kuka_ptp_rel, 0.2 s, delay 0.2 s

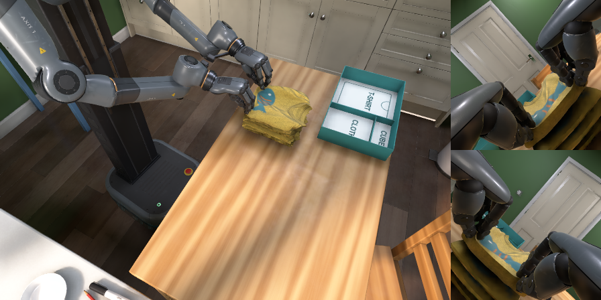R joints 23 10 -81 70 -54 -51 104, 467 145 900, 48 15 -86, 80 32 50, 0, tips 16 37 124, 24 51 125, 6 51 125, -13 47 121. L joints -29 8 -9 95 -49 3 50, 453 261 898, 50 1 -86, -86 10 -50, 0, tips 14 -39 123, 24 -51 125, 6 -54 125, -13 -48 121. Torso joints 856. Base. Camera 789 -438 1541, -35 49 -80, 82 57 -1

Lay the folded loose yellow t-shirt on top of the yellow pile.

R: PTP_REL {A1 -0.09, A2 0.03, A3 -0.07, A4 -0.13, A5 -0.20, A6 0.04, A7 0.24}
L: PTP_REL {A1 -0.06, A2 -0.44, A3 0.24, A4 -0.27, A5 -0.09, A6 0.39, A7 -0.33}
